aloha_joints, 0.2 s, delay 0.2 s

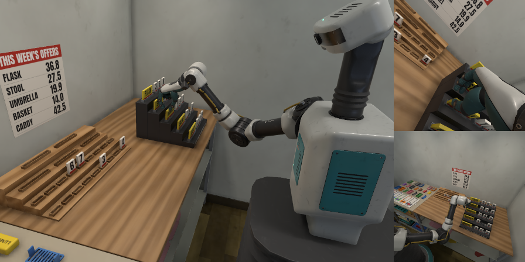R joints 46 37 96 31 -91 -1, 592 -452 195, 13 -12 -98, 99 1 13, 19, tips 15 30 124, 23 64 125, 6 64 125, -10 40 66, -21 39 60. Torso joints 267. Base. Camera 247 573 619, 17 -88 -44, -97 -23 9
[0.809, 0.642, 1.673, 0.544, -1.583, -0.022, 0.20, 0.015, 0.030, 0.124, 0.023, 0.064, 0.125, 0.006, 0.064, 0.125, -0.010, 0.040, 0.066, -0.021, 0.039, 0.060, 0.267, 0.000, 0.000, 0.000]

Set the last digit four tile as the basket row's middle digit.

[0.845, 0.318, 1.478, 0.165, -1.438, -0.117, 0.20, 0.015, 0.029, 0.124, 0.023, 0.064, 0.125, 0.006, 0.065, 0.125, -0.010, 0.041, 0.066, -0.021, 0.039, 0.060, 0.267, 0.000, 0.000, 0.000]
